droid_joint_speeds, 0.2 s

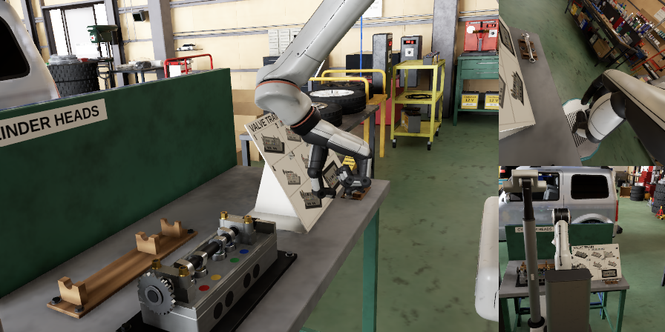R joints 0 25 112 -51 89 124, 462 -107 114, -3 0 -100, -74 -67 2, 8, tips 24 46 154, 25 88 157, 9 61 105, -14 57 94, -30 56 85. Torso joints 570. Base. Camera 189 764 476, 48 -83 -29, -87 -48 -6

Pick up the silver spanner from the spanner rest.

[0.66, 0.37, -0.49, 0.05, 0.14, -0.04, 0.94, 0.000, 0.000, 0.000, 0.000, 0.000, 0.000, 0.000, 0.000, 0.000, 0.000, 0.000, 0.000, 0.000, 0.000, 0.000, 0.000, 0.000, 0.000, 0.00]
